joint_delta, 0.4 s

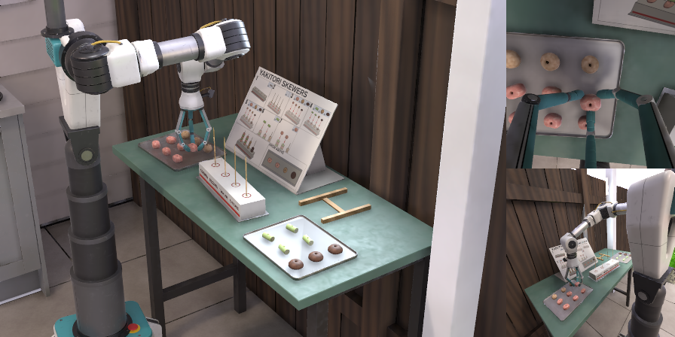R joints 96 0 -119 90 -84 61 9, 395 140 43, 0 0 -100, -22 -98 0, 26, tips 0 -19 199, 16 9 199, -17 10 199. Torso joints 471. Base. Camera -357 -2137 1156, 35 82 -45, 92 -40 -1

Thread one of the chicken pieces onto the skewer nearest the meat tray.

R599605536613553549531486t500505499i493496498m508495498 B500500500
